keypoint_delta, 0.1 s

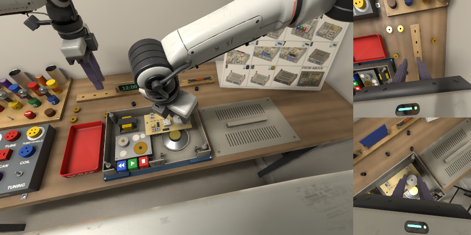R 8 393 278, 19 94 28, 83 0 -55, 37. L -272 367 410, 0 100 0, -20 0 98, 33. Base. Head -10 55. Camera 465, 0 82 57, 100 0 0

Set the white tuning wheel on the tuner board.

R500509500530499480470499520 L500500500
